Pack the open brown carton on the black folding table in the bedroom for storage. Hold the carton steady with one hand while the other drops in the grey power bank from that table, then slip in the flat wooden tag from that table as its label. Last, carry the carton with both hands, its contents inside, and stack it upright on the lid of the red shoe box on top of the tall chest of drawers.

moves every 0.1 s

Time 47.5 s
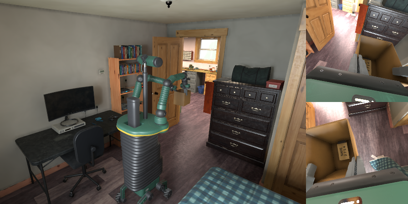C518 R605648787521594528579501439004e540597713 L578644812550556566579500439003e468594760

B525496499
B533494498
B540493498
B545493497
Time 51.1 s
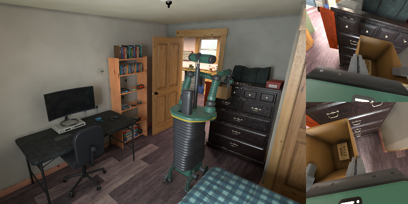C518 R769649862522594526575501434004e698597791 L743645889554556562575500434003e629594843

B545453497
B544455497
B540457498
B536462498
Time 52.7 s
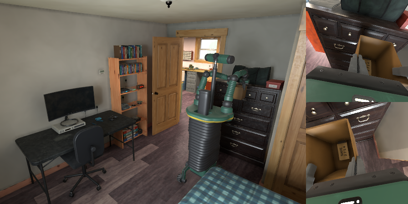C518 R816649858522594525574501433004e744597788 L791645885555556562574500433003e676594841

hold
hold
hold
R498498500500500500500 L498497500500500500500
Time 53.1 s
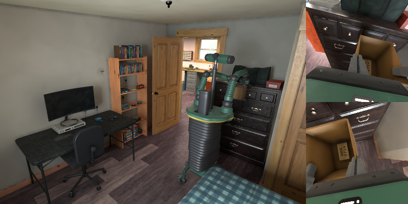C518 R816649858522594525574501433004e744597788 L791645885555556562574500433003e676594841

R499495500e501497501 L498494499e501496500
R499489499e501491501 L498489499e501491500
R498484499e500486500 L498484499e500486500
R498480499e500482501 L498479499e500482500
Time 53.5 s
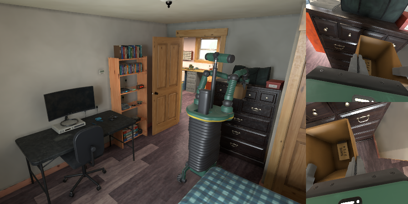C518 R816646858522594525574501433004e744594788 L791641885555557562574500433003e676591841

R498476500e501479501 L498475500e500479501
R498472500e501478501 L498472500e500478501
R498472500e501479501 L498471500e499478500
R498475500e500479501 L498474499e500479500
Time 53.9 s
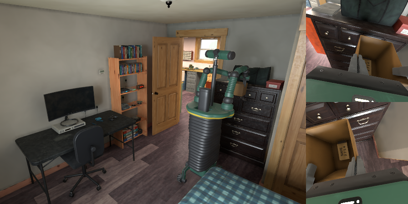C518 R816635858522594525574501433004e744585789 L791631885555557562574501433003e675582841

R498477499e500479501 L498476499e500479500
R498477500e500479501 L498477499e500479500
R498476500e501479501 L498476499e500479500
R498478500e501479501 L498477500e501479500
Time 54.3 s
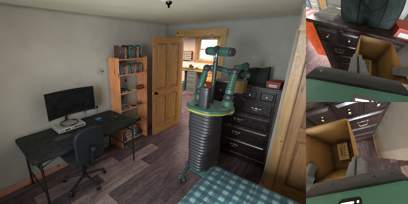C518 R816626858522594525574501433004e744576789 L791622885555557562575501433003e675573841

R498477500e500479501 L498477499e501479500
R498478499e500479501 L498477499e501479501
R498476499e501479501 L498476499e500479501
R498477500e501479501 L498477500e501479500
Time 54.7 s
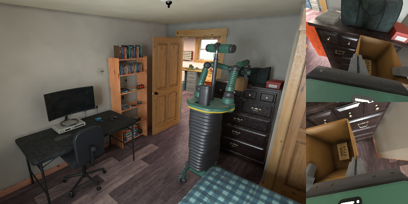C518 R816617858522594525574501433004e744567789 L791613885555557562574501433003e675564841

R499477500e501479501 L498476500e501479500
R498478500e500479500 L498477499e501479500
R498477499e500479500 L498477499e500479500
R498477499e500479501 L498476499e500479500
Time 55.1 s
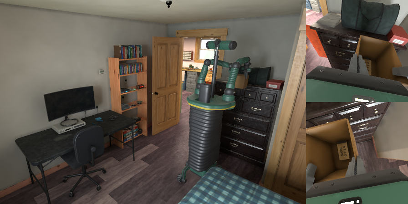C518 R816609858522594525574501433004e744558788 L791604885555557562574501433003e675555841

R498476499e501479501 L498476499e501479500
R498477500e501479501 L498477500e501479501
R498477500e500479501 L498477500e501479501
R498478500e500479501 L498477500e500479500
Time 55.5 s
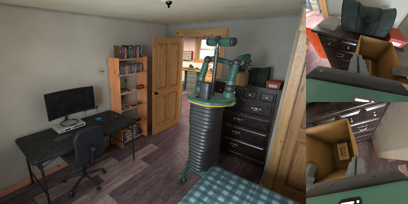C518 R816600858522594525574501433004e744549789 L791595885555557562574500433003e675546841

R498477499e501479500 L498477499e501479500
R498477499e501479500 L498477499e501479500
R498477499e500479501 L498477499e500479500
R498480500e500479501 L497480499e501479501
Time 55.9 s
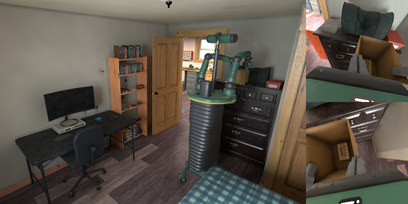C518 R816591858522594525574501433004e744540788 L791586885555557562574500433003e675537841

R498485500e500481500 L497485500e501481501
R498490500e500488500 L498490500e502488500
hold
hold
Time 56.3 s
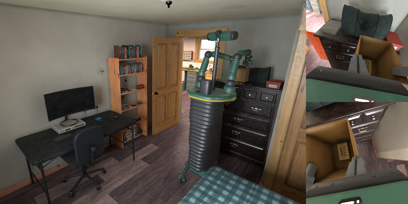C518 R816587858522594525574501433004e744535788 L791582885555557562574500433003e676531841

hold
B502498500
B506493500
B512486500
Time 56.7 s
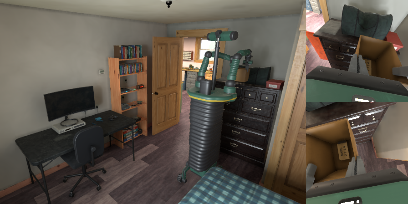C518 R816587859522594525574501433004e746535788 L791582885555556562574500433003e677532841

B518479501
B524472501
B530466500
B534461500
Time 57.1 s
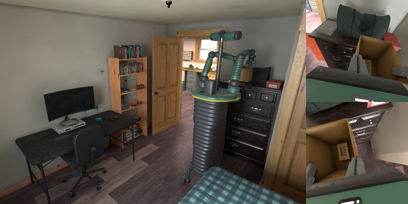C518 R831587858522594525574500433004e761535787 L806582885555556562575500433003e693532839

B538457501
B541454501
B543452501
B544450501
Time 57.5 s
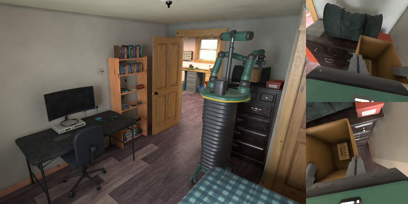C518 R860587855522594525574501433004e788535785 L834582881555557562575500434003e720532837

B545449501
B545450501
B544451501
B542452501
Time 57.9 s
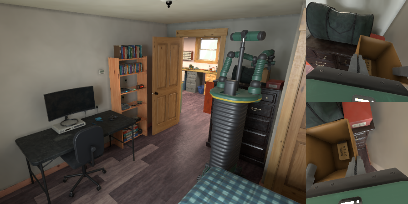C518 R889587853522594526575501433004e817535782 L864582880554557562575501434003e749532834

B539455501
B535460501
B531466500
B526471500
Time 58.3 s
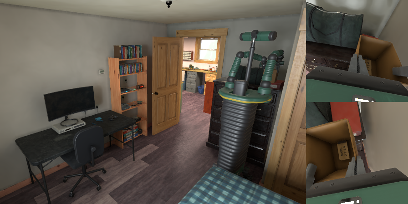C518 R914587850521594526575501434004e841535780 L889583877554557562575501434003e772531832

B520477500
B514483501
L492496501 B509490500
hold
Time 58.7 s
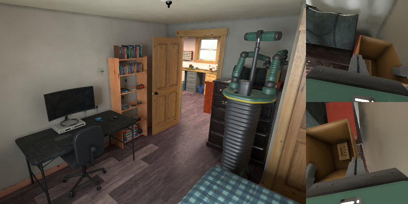C518 R924587850521594526575501434004e851535780 L899583877554557562575501434003e782531831

hold
B500500500
B505500500
L500498499500500500500 B516500500
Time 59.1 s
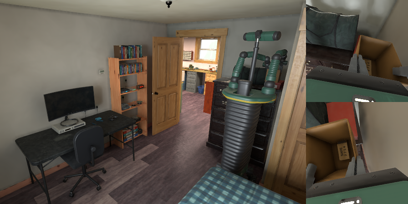C518 R922586851522594526575501434004e852535780 L897582877554556562575500434003e783531832

B530501500
B542502500
B552502500
B558502499
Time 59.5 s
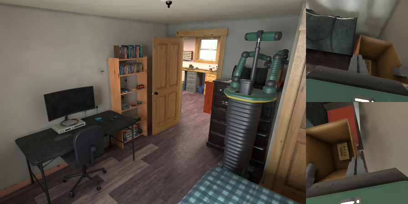C518 R935586862522594526575501434004e865535793 L909582888554556562575501434003e796532845

B560503499
B558503500
B552503500
B543502500
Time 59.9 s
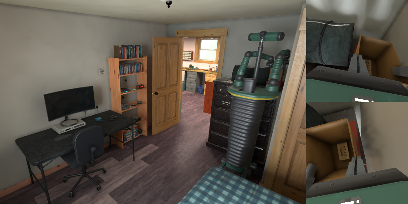C518 R954588883521594525575501434004e882535811 L929583909554557562575501434003e813532863

B532501500
B518500500
hold
hold
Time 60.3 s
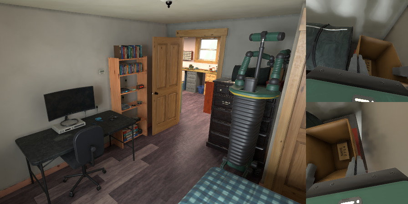C518 R961588890521594525575501434004e888535817 L935583916554557562575501434003e819531869

hold
hold
hold
hold
